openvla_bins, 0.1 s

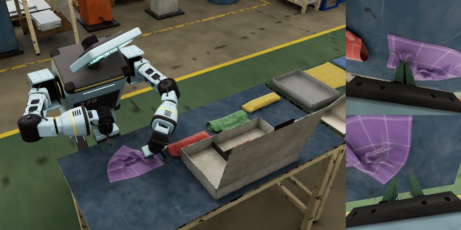R -315 153 1741, -7 71 70, -85 33 -41, 33. L -111 203 1774, -23 44 87, -86 32 -39, 3. Base. Camera 1272, -1 -80 -61

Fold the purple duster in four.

124 123 137 123 130 125 82 128 128 128 128 128 128 0 128 128 128
